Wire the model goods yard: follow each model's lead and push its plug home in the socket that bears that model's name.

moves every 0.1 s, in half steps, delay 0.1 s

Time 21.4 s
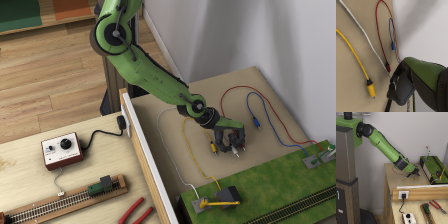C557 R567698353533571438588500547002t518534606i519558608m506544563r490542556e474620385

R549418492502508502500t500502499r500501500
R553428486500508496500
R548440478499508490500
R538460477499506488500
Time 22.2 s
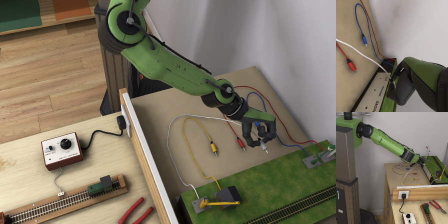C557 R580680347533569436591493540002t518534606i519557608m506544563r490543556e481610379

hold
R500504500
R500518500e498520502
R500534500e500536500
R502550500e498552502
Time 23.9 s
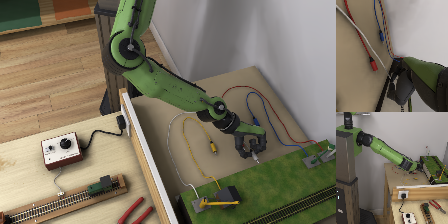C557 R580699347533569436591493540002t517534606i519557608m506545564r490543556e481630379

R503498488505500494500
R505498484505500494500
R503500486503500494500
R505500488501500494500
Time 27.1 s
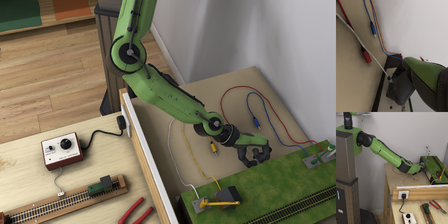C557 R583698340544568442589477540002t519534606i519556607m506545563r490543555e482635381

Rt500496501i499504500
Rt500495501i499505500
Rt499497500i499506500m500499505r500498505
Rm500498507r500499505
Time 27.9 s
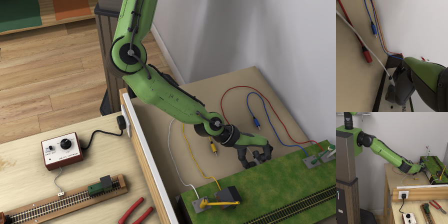C557 R583699340542569441590480539010t518529606i518565607m506543572r490541563e482634380

R497502510498504504500
R498502504500502502500
hold
hold
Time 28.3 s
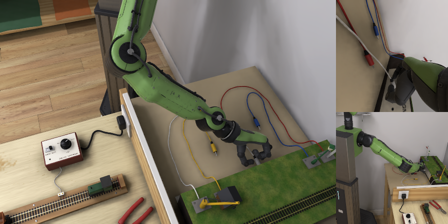C557 R582699341538570439591483537010t518529606i518565607m506543574r490540566e481634380

Rt500504500i501496500
Rt500505500i501495500
hold
Ri500495500
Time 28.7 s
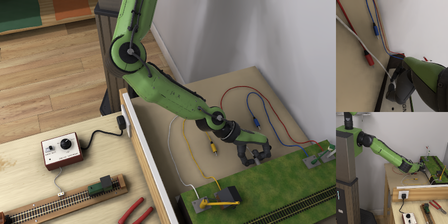C557 R582699341538570439591483537003t518533606i518560608m506543574r490540566e481634380

Ri500495500
Rt500497500i499500500
Rt500506496i501494496m500500499r500500499
Rt502515491i503487491m500500497r500500497
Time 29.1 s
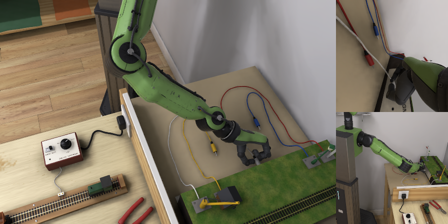C557 R582699341538570439591483537003t518533606i518558607m506543574r490540566e481634380

Rt502520488i504482487
Rm500500497r500500497
Rt503520488i505480487m500500497r500500497
Rm500500497
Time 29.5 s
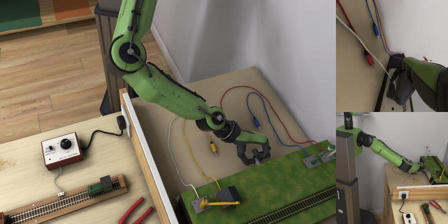C557 R582699341538570439591483537001t518535606i519558607m506543570r490540562e481634380

Rm500500497r500500497
Rm500500497r500501497
R500500498
R500500496t502520487i505480486m500500497r500501498
R499500492
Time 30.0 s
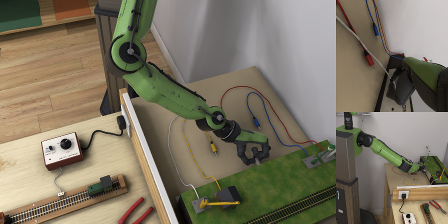C557 R582699342538570439591483537001t518535606i518558608m507543566r490541558e481634380

R499500488500502498500
R499500486m500501498r500501499
R499500482500500498500
R499502482502500498500
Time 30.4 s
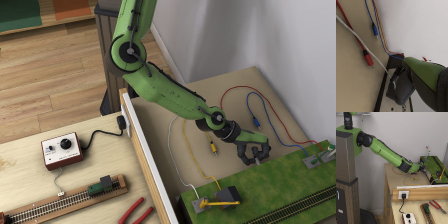C557 R582699341538569439591482537001t519535606i518558607m507544563r490542557e481634381

R499502482502502496500
R499504482
R499504484502502498500
R499504484
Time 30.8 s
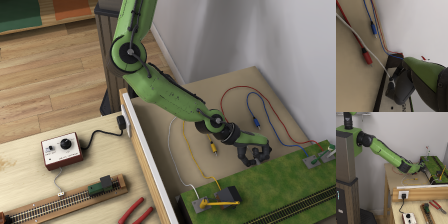C557 R583699340540569440591479537001t521535606i518558607m507544563r490542556e482636381

hold
R497504488500500500500
hold
hold
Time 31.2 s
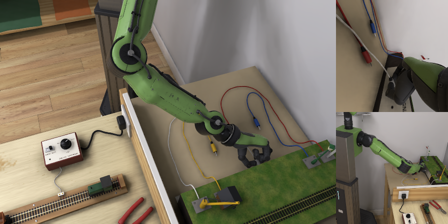C557 R583699339541569441590478537001t520535606i518558607m507544563r490542556e482636381

R498502496t499516491i503484491r500501500
R500500500t499506497i501494497r500501500
R500500500502500500500t500499500i500501500r500499500
Rt500497500i499502499r500499500
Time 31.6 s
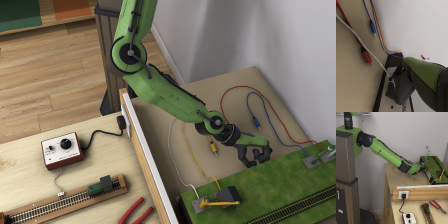C557 R583699339541569441590478537001t520535606i519558608m507544563r490543556e482636381

Rt501495502i500503500
Rt501495502i500504500
Rt499495501i499507500m500499505r500499504
Rt497497499i499505500m500499506r500499505
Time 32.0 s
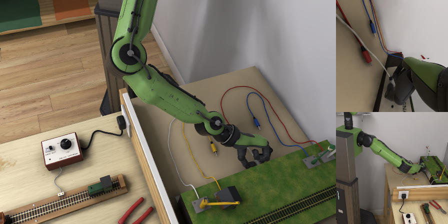C557 R583699339541570441590478537008t521530608i518562607m507544563r490542556e482636381

Rm500501507r500500507
Rm500500506r500499506
R502498502m500500505
Rm500499504
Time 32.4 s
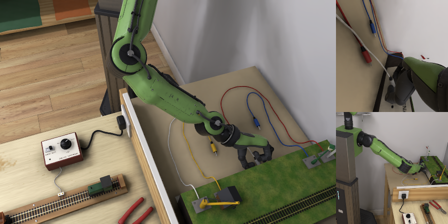C557 R583699339541570441590478537012t518528607i517566607m507544571r490541564e482635381

Rr500500501
R500500502
hold
hold
R500494500
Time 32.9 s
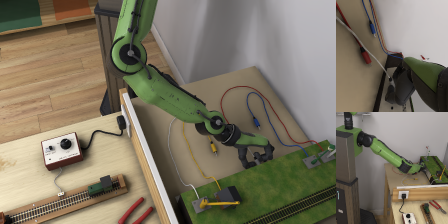C557 R583699340541570441590478537012t518528606i517566607m507543574r490540566e482636381

R500482500e500480498
R500464500e500464500
R498454502e500452500
R498452502e500452500
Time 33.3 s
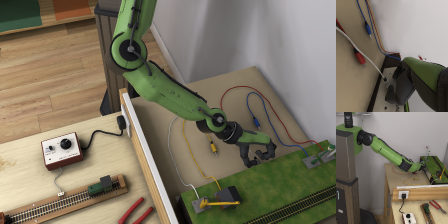C557 R583693339541570441590478537012t518528606i517566607m507543574r490540566e482629381

R498462502e500462500
R500478500
hold
hold
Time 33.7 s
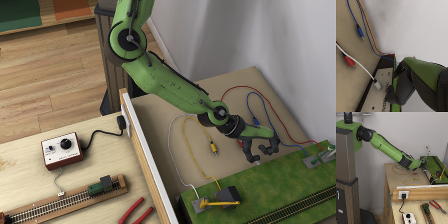C557 R583688340541570441590478537012t518528606i517566607m507543574r490540566e482624381

hold
hold
R495502514499498506500
R489508531497496512500
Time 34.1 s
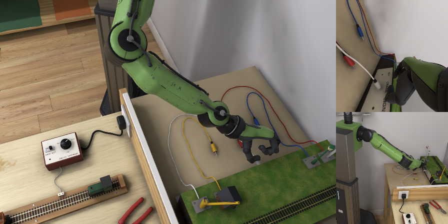C557 R583688340540570441590479537012t518528606i517566607m507543574r490540566e482623381

R479518560494496521500
R471530581490496525500
R465546591486496521500
R467558585487496515500
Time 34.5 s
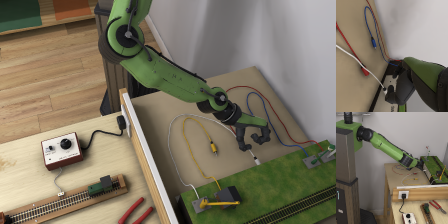C557 R577694355531571437591496541012t518528606i517566607m507543574r490540566e478622381

R477552556491498507500
R490536525494498502500
R499518506
R500506502500500500500
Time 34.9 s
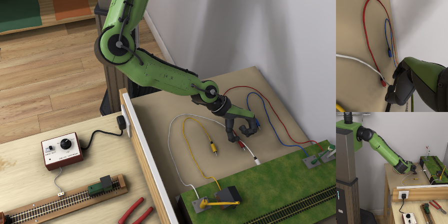C557 R574702362530569434591500542012t518528606i517566607m507543574r490540566e474633388

hold
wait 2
R500500500
R500500498
hold
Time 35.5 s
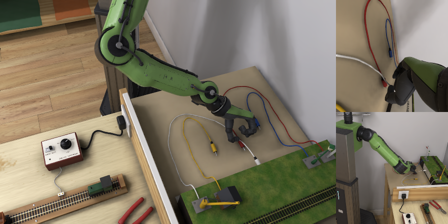C557 R574702362530569434591500542012t518528606i517566607m507543574r490540566e474633388

hold
hold
R502482496500502502500
R505464488500504504500
R510444475498506504500
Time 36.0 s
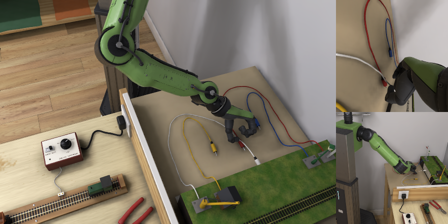C557 R574700361529569434591501541012t518528606i517566607m507543574r490540566e475629385

R513432463499510506500
R518422454497514506500
R522422446492516505500
R523436444494514500500
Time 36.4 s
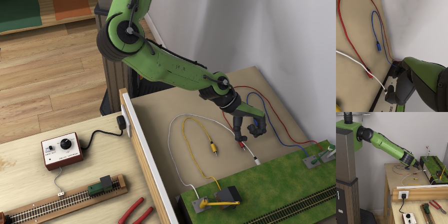C557 R577686353521569431594505534012t518528606i517566607m507543574r490540566e484608375

R520454446498510496500
R513478461501504494500
R506498479503498494500
R501504492504496496500
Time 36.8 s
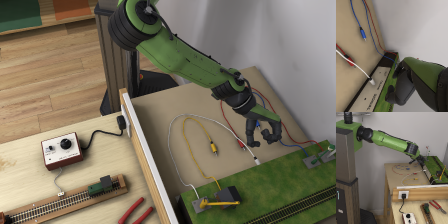C557 R580678343519568429596503528012t518528606i517566607m507543574r490540566e488602374

hold
hold
R500500502
R500502502
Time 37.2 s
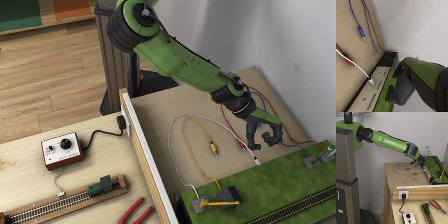C557 R581679343521569430595502530012t518528606i517566607m507543574r490540566e488603374

R500510500e500510500
R500526500e500524500
R500542500e498542500
R502552500e494558502
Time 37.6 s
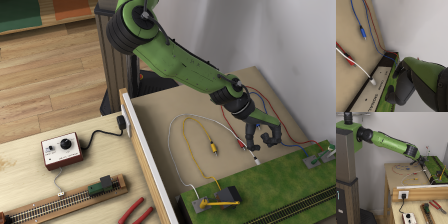C557 R581682343521569430595502530012t518528606i517566607m507543574r490540566e487608374

R502554500e494560502
R502548500e500548500
R502534502e508528497
R502516502e508510497
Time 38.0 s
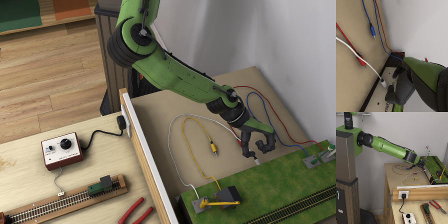C557 R581693343521568430595501530012t518528606i517566607m507543574r490540566e487618374

hold
hold
R498500500
hold
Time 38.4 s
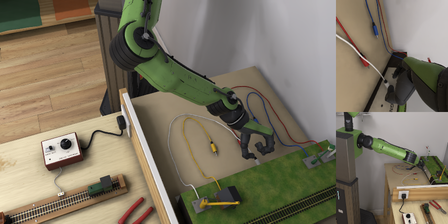C557 R581694343521569430595502530012t518528606i517566607m507543574r490540566e487618374

hold
R502508496502496496500
R501514494503494492500
R501522490505492490500
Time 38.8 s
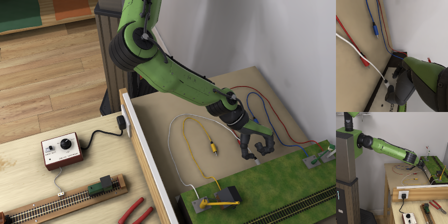C557 R581695342523569431595500532012t518528606i517566607m507543574r490540566e486622375

R503522490505490488500
R503518494503492490500
R504512498501496494500
R502506500500498496500
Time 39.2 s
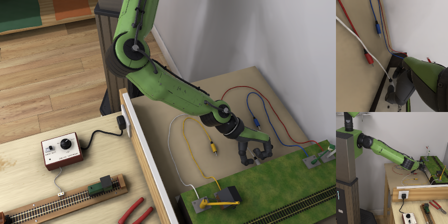C557 R582699341532569435593492537012t518528606i517566607m507543574r490540566e483630377

hold
hold
Rt500504500i501496501
Rt500505500
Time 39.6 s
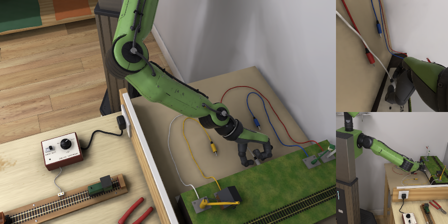C557 R582699341533568435592491537012t518528606i517566607m507543574r490540566e483631378

Ri501495500
Ri500495500
Ri500495500
Rt499501500i500495500
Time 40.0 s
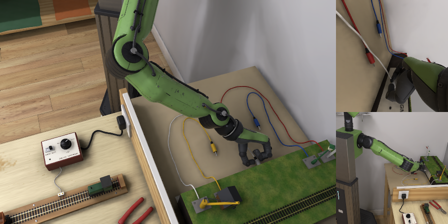C557 R582699341533568435592491537004t518533607i518560608m507543574r490540566e483631378

Rt500503500i500500499
Rt500504500
Rt500503498i501495498
Rt501510493i503486493m500500497r500500498
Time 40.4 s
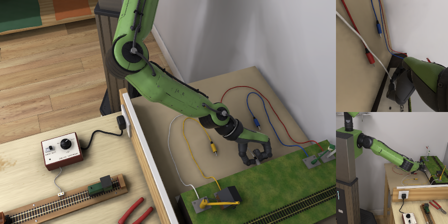C557 R582699341533568435592491537002t518535607i518560608m507543574r490540566e483631378

R500500500t502517488i504479487r500500497
Rt503520487i504479485m500500497
Ri502479485m500500497r500500497
Rm500500497r500500497
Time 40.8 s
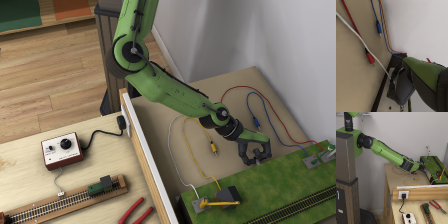C557 R582699341533568435592491537001t517534606i519558608m507543571r490540563e483631378

Rt504521487m500500497
Rm500500497r500500497
hold
Rt504521486m500500497r500501497
hold
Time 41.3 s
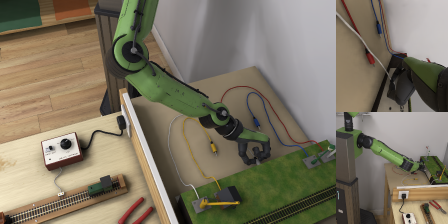C557 R582699341533568435592491537001t517535607i519558609m507543566r490541558e483631378

R500498498
Rm500501498r500501499
R498500496
R497500492
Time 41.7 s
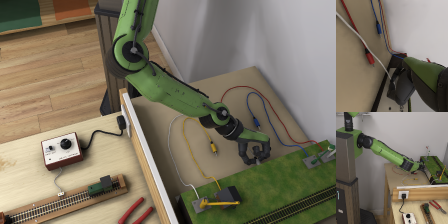C557 R582699341533568435592491537001t517535607i519558609m507544563r490542557e483631378

R497500490m500501499r499501499
R497500486
R499502486502502498500
R499504484502502496500
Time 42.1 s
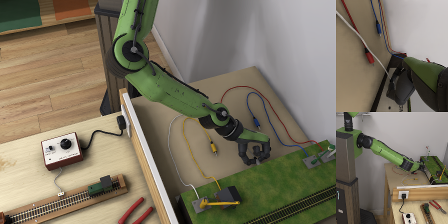C557 R582699341534568435592490538002t519535606i519558608m507545563r489543556e483631378

R499504484
R499504484
hold
hold
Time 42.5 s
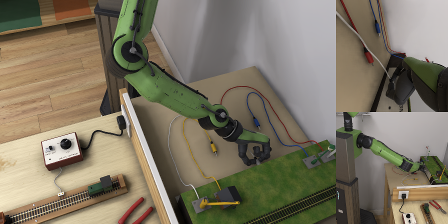C557 R582699340535568435592489538002t520535606i519558608m507545563r489543556e483633378

R499502492500500502500t500516491i503483490
R500502498t500506497i501494497
R500502500t500499500i500501500
Rt500497500i499502500
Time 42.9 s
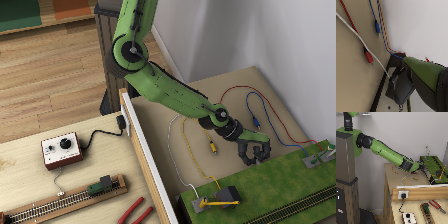C557 R582699340534568436592489538002t519535606i519558608m507545563r489543556e483632378

Rt500496502i499503500
Rt500495502i499504500
Rt499495501i499508500m500499505r500498504
Ri499506500m500499506r500499505
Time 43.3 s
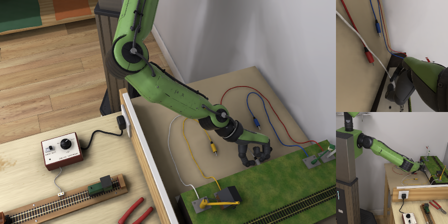C557 R582699340534568436592489537010t519529608i518563608m507545563r489542556e483632378

Rt499498499m500500506r500500506
Rt499499499m500500506r501499506
Rt499500499i500500499m500500505
R502498502m500499504r501499504
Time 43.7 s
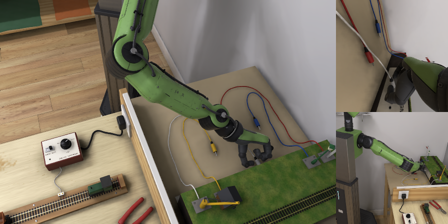C557 R582699340534568436592489537013t518527606i517567608m507544572r490541564e483632378

hold
Rr500500501
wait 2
R500494500
R500482500e500480498
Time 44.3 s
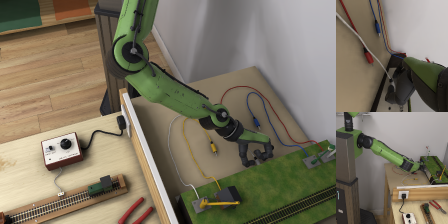C557 R583699340534568436592489538012t518528606i517567607m507543574r490541566e483631378

R500464500e502462498
R498452502e502446496
R498446502e504440496
R498448502e502444498
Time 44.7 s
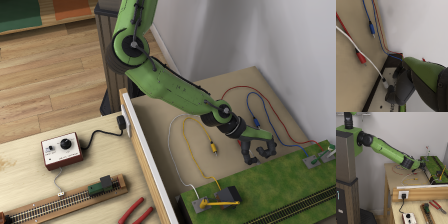C557 R583691340534569436592490538012t518528606i517567607m507543574r490541566e483622377

R498458500e498460502
R498474500e496478504
hold
hold
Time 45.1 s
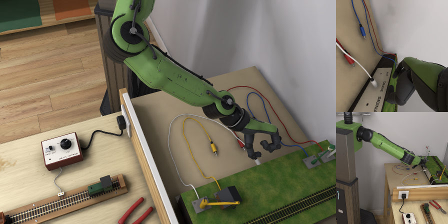C557 R582684340534568436592489537012t518528606i517567607m507543574r490541566e483616378

hold
R500504518500498504500
R495512541499498506500
R494526569497498506500
